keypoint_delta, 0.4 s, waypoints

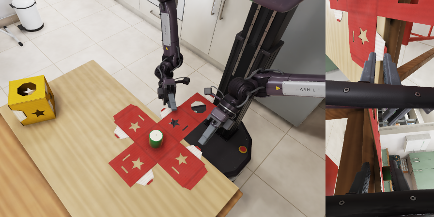R 75 729 550, 17 0 -99, 0 -100 0, 32. L 171 696 404, -51 69 -51, 49 72 49, 12. Base. Camera 1495, 4 79 61, 100 -5 0

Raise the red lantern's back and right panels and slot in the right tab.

R505500476 L496517496501501500501501500 B500500500
